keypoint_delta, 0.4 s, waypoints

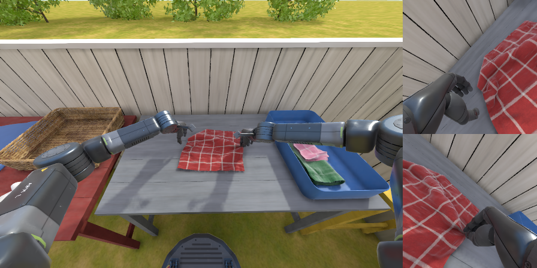R 224 555 463, -1 100 -1, -4 1 100, 0, tips 14 46 123, 22 53 126, 4 47 124, -13 47 121, -28 49 109. L -104 536 495, -1 100 -1, -21 -1 -98, 42, tips 15 -18 124, 21 -76 125, 4 -76 125, -13 -75 122, -28 -78 110. Base. Head 0 43. Camera 1383, 0 71 70, 100 0 0

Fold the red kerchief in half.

R500500500500500500500500500t506531483i497478490m501493496r500500500l500500500 L504501499500499495502499504t500502500i500498500m500498500r500497500l500497500 B500500500
